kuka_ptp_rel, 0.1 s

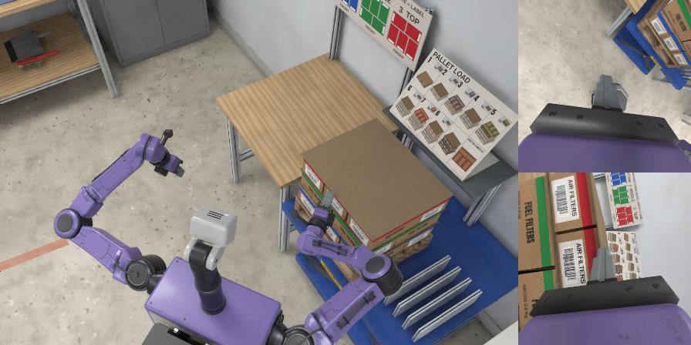R joints 114 32 43 114 -31 87 15, 636 -132 281, 100 5 0, 0 0 100, 0. L joints 125 88 84 116 67 112 -7, 446 362 373, 34 -19 -92, -7 -98 18, 0. Torso joints 684. Base. Camera -326 -337 1705, 53 27 -80, 43 -90 -2

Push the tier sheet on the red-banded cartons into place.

L: GRIP(0.5)
